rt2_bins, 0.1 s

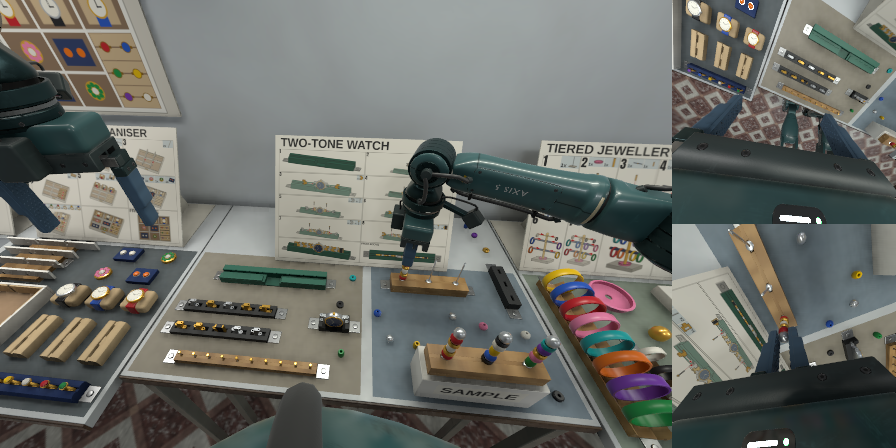R 462 -198 100, 0 0 -100, -92 39 0, 14. L 403 259 289, 1 0 -100, 0 -100 0, 110. Base. Camera 114 -10 493, 76 -9 -64, -11 -99 0

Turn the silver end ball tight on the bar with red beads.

0 128 128 128 128 128 128 188 128 128 128 128 128 128 0 128 128 128
